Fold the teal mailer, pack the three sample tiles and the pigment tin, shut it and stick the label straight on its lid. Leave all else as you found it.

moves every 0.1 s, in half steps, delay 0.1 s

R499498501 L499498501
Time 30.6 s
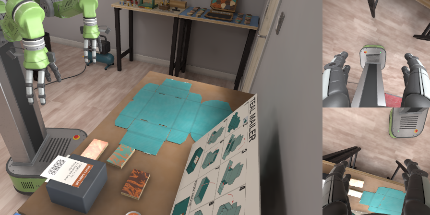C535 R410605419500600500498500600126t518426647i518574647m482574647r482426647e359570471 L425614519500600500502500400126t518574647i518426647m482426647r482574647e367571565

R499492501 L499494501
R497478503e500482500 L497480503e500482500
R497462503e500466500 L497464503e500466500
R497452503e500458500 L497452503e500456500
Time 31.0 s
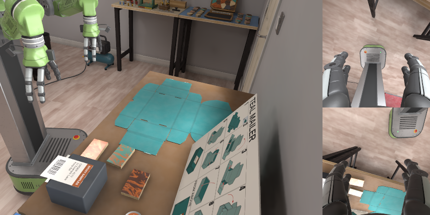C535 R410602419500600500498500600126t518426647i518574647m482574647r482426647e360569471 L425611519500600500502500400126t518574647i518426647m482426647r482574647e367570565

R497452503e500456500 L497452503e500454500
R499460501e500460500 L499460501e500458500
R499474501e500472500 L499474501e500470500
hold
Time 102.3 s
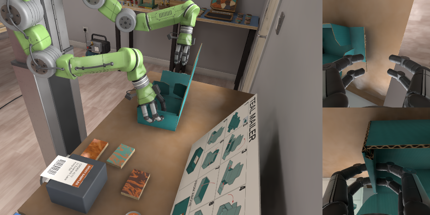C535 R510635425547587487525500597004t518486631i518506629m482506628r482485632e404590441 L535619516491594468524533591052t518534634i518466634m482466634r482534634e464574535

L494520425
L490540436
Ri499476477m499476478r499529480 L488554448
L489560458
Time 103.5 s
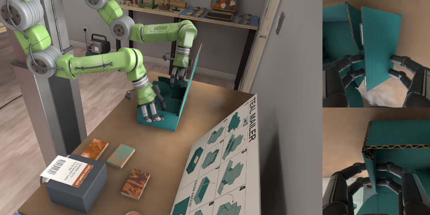C535 R509635424547587487525500597004t519486632i518505629m482505628r482485633e404590441 L529632486491595469525532591055t518536634i518466634m482466634r482536634e461581527

L471442465507500499500r500497499
L461442454507500499500t500497499
Ri499476476m499476477r499529481 L456442448509500498500
Ri499476476m499476477r499529482 L453454442507500499500r500498500
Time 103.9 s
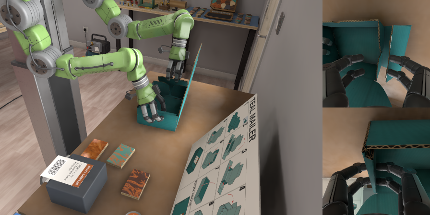C535 R509635424547587487525500597004t519486632i518505629m482505628r482485633e404590441 L523620478493596474525527593052t518534633i518466634m482466634r482534633e459579524

L455470444506500500500t500501500r500500501
L477480499
Ri499476476m499475476r499529482 L504482570t500501501r500501500
L521484613
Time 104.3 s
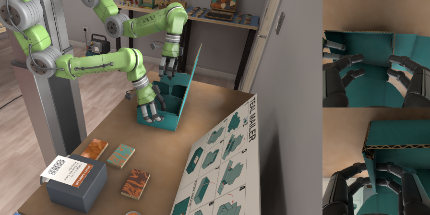C535 R509635424547587488525500597004t519486631i518506629m482506628r482485633e404590441 L517614473494597478525523594052t518534633i518466634m482466634r482534634e457577522

L529488622
L536494621
L541500617499500501500
Ri499476475m499475475r499529482 L543514613499500501500
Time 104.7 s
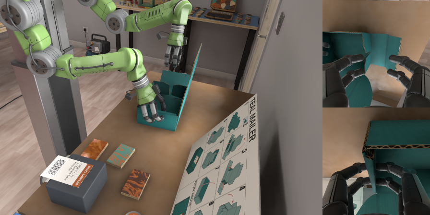C535 R509635425547587487525500597004t519486632i518505629m482505628r482485633e404590441 L523612498493597476525525594052t518534634i518466634m482466634r482534634e455575529

Rt500518489i499476475m499476476r499529483 L541528611497500500500
Ri499476475m499476476r499529483 L536554599496500501500
Ri499476475m499475476r499529483 L529576579493500501500e521512524
Ri499476475m499475475r499529483 L517560549
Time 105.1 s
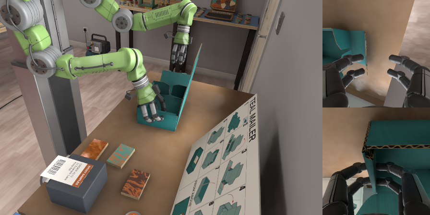C535 R509635425547587487525500597004t519486632i518505629m482505627r482485633e404590441 L532620520492596472524529593052t518534634i518466634m482466634r482534634e460575534

Ri499476475m499475475r499529483 L506524519
Ri499476475m499475475r499529483 L498504504501500499500
Ri499476475m499475475r499529483 L497498500
Ri499476475m499475475r499529483
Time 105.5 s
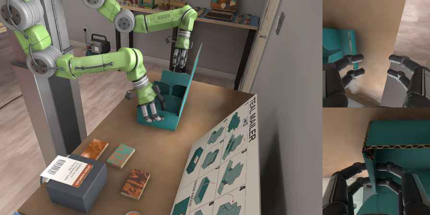C535 R510635425547587487525500597004t519486632i518505629m482505627r482485633e404590441 L533626524491595471524530592052t518534634i518466634m482466634r482534634e462576536

Ri499476475m499475475r499529483
Ri499476474m499475474r499529483
Ri499476474m499475474r499529483
Ri499476474m499475474r499529483 L496496498
Ri499476474m499475474r499529483
Ri499476474m499475474r499528483 L496498498
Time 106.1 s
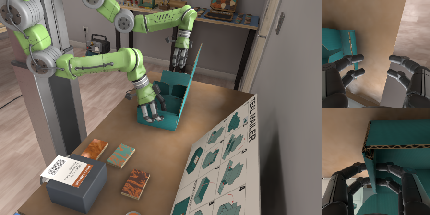C535 R510635425547587487525500597004t519486632i518505629m482505627r482485633e404590441 L533626524492595471524530592052t518534634i518466634m482466634r482534634e462576536

Ri499476474m499475474r499528483 L497500500
Ri499476474m499475474r499528483
Ri499476474m499475474r499528484 L497504497
Ri499476474m499475474r499528484 L494528484
Ri499476474m499475474r499528484 L492546467
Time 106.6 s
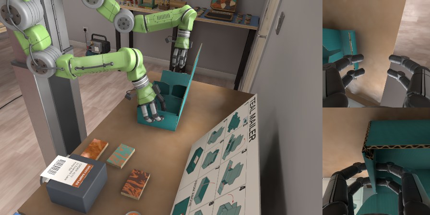C535 R510635425547587487525500597004t519486632i518505629m482505627r482485633e404590441 L533626524492595471524530592052t518534634i518466634m482466634r482534634e462576536

Ri499476474m499475474r499528484 L486532448496500501500
Rt500518490i499476474m499475473r499528484 L482506435491500502500
L477492429490500501500
L477486427490500501500
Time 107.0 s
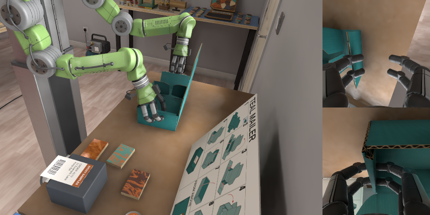C535 R510635425547587487525501597004t519486632i518505629m482505627r482485633e404590441 L530632514490594468524533591052t518534634i518466634m482466634r482534634e459579534

L477478424487500504500
L477472421483500505500
L477474421484500503500
Rt499518490i499476474m499475473r499528485 L477482424489500502500
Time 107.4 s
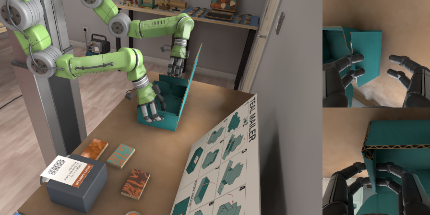C535 R510635425547587487525501597004t519486632i518505629m482505627r482485633e404590441 L526628497489591460523542588052t518534634i518466634m482466634r482534634e457580531

Ri499476474m499475473r499528485 L479496430491500502500
Rm499475473r499528485 L482508438
Ri499476473m499475472r499528484 L485516451
Ri499476473m499475472r499528484e500498500 L488514460e498516491
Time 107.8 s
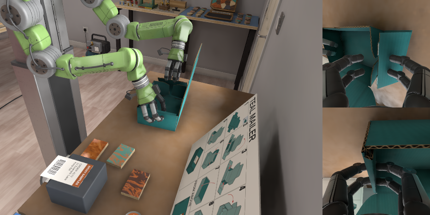C535 R510635425547587487525501597004t518486632i518505629m482505627r482485633e404590441 L522627482487588455523547585053t518535634i518466634m482466634r482534634e456581529

Ri499476473m499475473r499528485 L493508463503500497500e503512489
Ri499476473m499475473r499528485 L499502466507500496500e509502486
Ri499476474m499475473r499528485 L501498480506500497500t500500499e508498490
Ri499476473m499475473r499528485 L499498493
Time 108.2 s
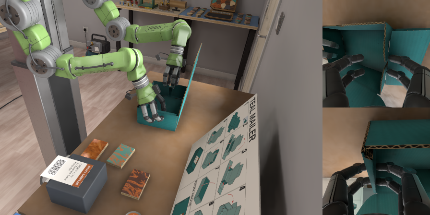C535 R510635425547587487525501597004t518486632i518505629m482505627r482485633e404589441 L521629474488590458523544587053t518534634i518466634m482466634r482534634e456583527

Ri499476473m499475473r499528485
Ri499476473m499475473r499528485 Lt500500501
Ri499476473m499475472r499528485 L500500500503500494500t500500501
Ri499476473m499475472r499528485 L512500495514500474500
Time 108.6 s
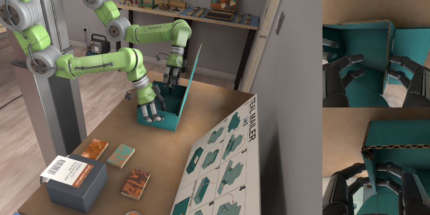C535 R510635425547587487525500597004t518486632i518505629m482505627r482485633e404589441 L521629473489590458523543587053t518535634i518466634m482466634r482534633e457583526

Ri499476473m499475472r499528485 L520500490522498453500
Ri499476473m499475472r499528485 L522498488526494436500
Ri499476473m499475472r498528485 L516496491523494428500
Ri499476473m499475472r498528485 L509494492521502425500
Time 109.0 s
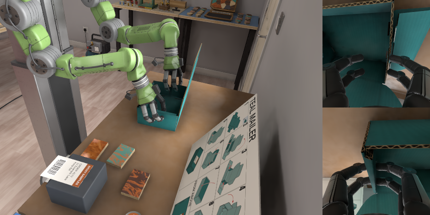C535 R510635425547587487525500597004t518486632i518505629m482505627r482485633e404589441 L526629472523594474532518593052t518534634i518466634m482466634r482534633e449585527

Ri499475473m499475472r498528485 L505496493521514427500
Ri499475472m499475472r498528485 L499502493526530439500
Ri499475472m499475471r498528485 L493508495535542455500
Ri499476472m499475471r498528485 L492512500542550472500
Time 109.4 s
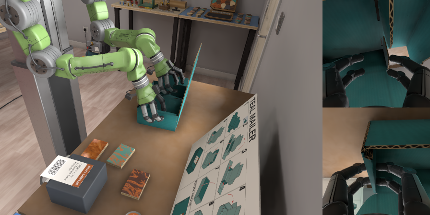C535 R510635425547587487525500597004t518485632i518505629m482505627r482485633e404589441 L528628471561577483547482587053t518534634i518466634m482466634r482534633e436588534

Ri499476472m499475471r498528485 L491516505547556490500
Ri499476472m499475471r498528485 L491514508549558507500
Ri499476473m499475472r498527486 L492510510550558519500
Ri499476472m499475471r498527485 L497504511546556524500
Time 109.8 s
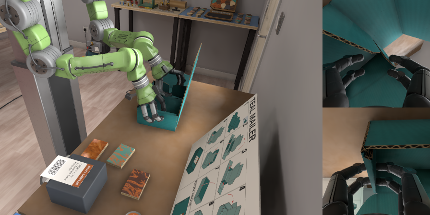C535 R510635425547587487525500597004t518485632i518505629m482505627r482485633e404589441 L526632472557581485575456550053t518534634i518466634m482466634r482534633e434587535

Ri499476472m499475471r498527485 L497504511540554523500
Ri499476472m499475471r498527485 L497502511532546514500
Ri499476473m499475472r498527486 L498500510523534498500
Ri499476473m499475472r498527486 L503492506506510473500
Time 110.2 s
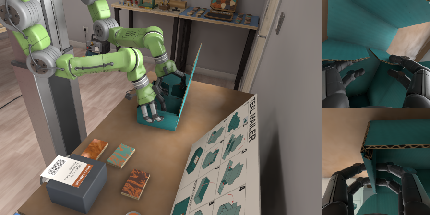C535 R510635425547587487525500597004t518485632i518505628m482505627r482485633e404589441 L526633474542590490591459507053t518534634i518466634m482466634r482534633e441585530

Ri499476473m499475472r498527486 L503484500490492453500
Ri499476472m499475471r498527486 L497482500486494445500
Ri499476472m499475471r498527486 L489488499494502452500
Rt501518491i499476472m499475471r498527486 L489496494511512471500
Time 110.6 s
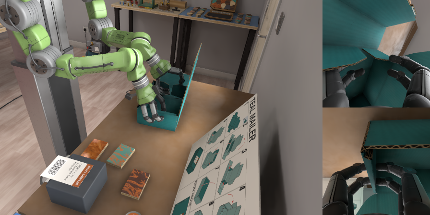C535 R509635425547587487525500597004t518485632i518505628m482505627r482485633e404589441 L526630474568573487574433509053t518534634i518466634m482466634r482534633e433587537

Ri499476472m499475471r498527486 L496506490523514490500
Ri499476472m499475471r498527486 L499518493517510498500
Ri499476472m499475470r498527486 L500526497
Rt499518491i499476472m499475470r498527486 L497528500
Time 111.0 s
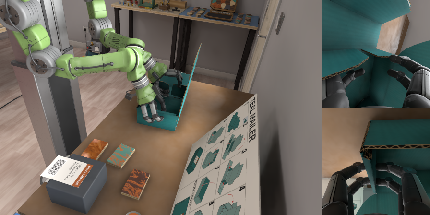C535 R509635425547587487525500597004t520485632i518505628m482505627r482485633e404589441 L526632473573568490568427495053t518535634i518466634m482466634r482534633e432587539

Ri499476472m499476471r498527486 L496528501
Ri499476472m499475470r498527486 L497528503t500496500
Ri499476472m499475470r498527486 L498524504t500492500
Ri499475472m499475470r498527486 L500522503t500489500
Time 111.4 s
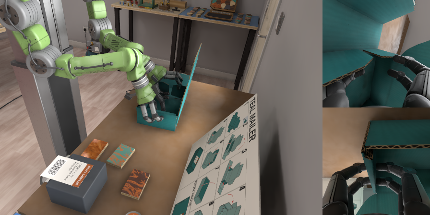C535 R509635425547587487525501597004t519485632i518505628m482505627r482485633e404589441 L526634473574566490566425495061t518543634i518466634m482466634r482534633e432588539

Ri499476472m499475470r498527486 Lt500487499
Ri499476472m499475470r498527486 Lt500485499
Ri499476472m499475470r498527486 Lt500484499
Ri499476472m499475470r498527486 Lt500483498
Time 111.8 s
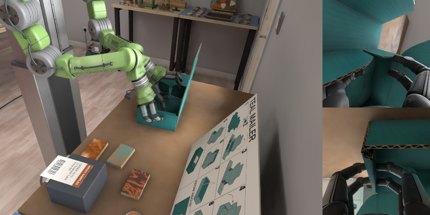C535 R509635425547587487526501597004t519485632i518505628m482505627r482485633e404589441 L526634473575566490565425495060t518542634i518466634m482466634r482534633e432588539

Ri499476472m499475470r498527486 Lt500482498
Ri499475472m499475471r498527487 Lt500482497
Ri499475472m499475471r498527487 Lt500481497
Ri499475472m499475470r498527487 L498520504t500481497
Ri499476472m499475470r498527487 L496498498500498508500t500480496
Ri499476472m499475470r498527487 L493472495497496511500t500480496
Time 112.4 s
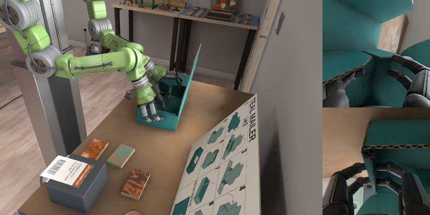C535 R509635425547587487526501597004t519485632i518505628m482505627r482485633e404589441 L526633472575565490565424495057t518539635i518466634m482466634r482534633e432588539

Ri499476472m499476471r498527486 L500442506480484523500
Ri499476472m499475471r498527486 L509420519466468537500
Ri499476472m499475470r498527486 L509432525464458541500t500508501
Ri499476472m499475470r498527486 L504458529470450544500t500514503
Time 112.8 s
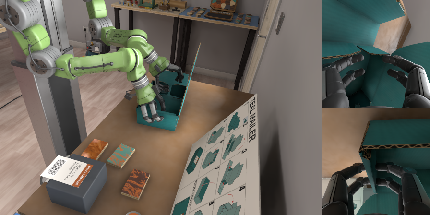C535 R509635424547587487525501597004t518485632i518505628m482505627r482485634e404590441 L526623474566575489575435512037t518519631i518466634m482466634r482534633e433586537

Ri498476472m499475470r498527486 L502476536474448545500t500513503
Ri498476472m499475470r498527486 L502482541476448546500t500508501
Ri498476472m499475470r498527486 L502484544478446544500t500503500
Ri498476472m499475470r498527486 L503486545478446544500
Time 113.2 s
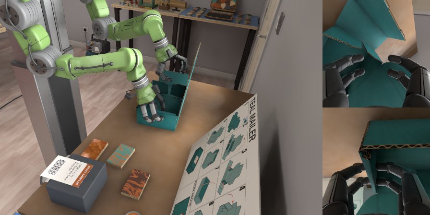C535 R509635424547587487525501597004t518485632i518505628m482505627r482485634e404589441 L526617481543590492579467551051t518533634i518466634m482466634r482534633e440583530

Ri498476472m499475470r498527486 L503488545476446546500
Ri498476472m499475470r498527486 L502492547478446544500
Ri498476472m499475470r498527486 L502502555484444544500
Ri498476472m499475470r498527486 L503516562491446543500
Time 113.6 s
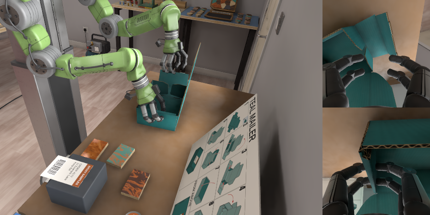C535 R509635424547587487525501597004t518485632i518505628m482505627r482485634e404589441 L526615491516598487558501582052t518534633i518466634m482466634r482534633e450580528

Ri498476472m499475470r498527486 L499540544495458534500
Ri498476472m499475470r498527486 L495564515498474521500
Ri498476472m499475470r498527486 L492572491500486508500
Ri498476472m499475470r498527486 L490564477501496501500
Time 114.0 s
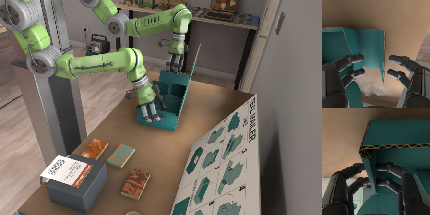C535 R509635425547587487525501597004t518485632i518505628m482505627r482485634e404589441 L525624499496599484528517595052t518534633i518466634m482466634r482534633e456580529

Ri498476472m499475470r498527486 L486540464504500499500
Ri498476472m499475470r498527486 L487516455507500496500
Ri498476472m499475470r498527486 L488500454509500495500
Ri498476472m498476470r497527486 L485498457507500496500
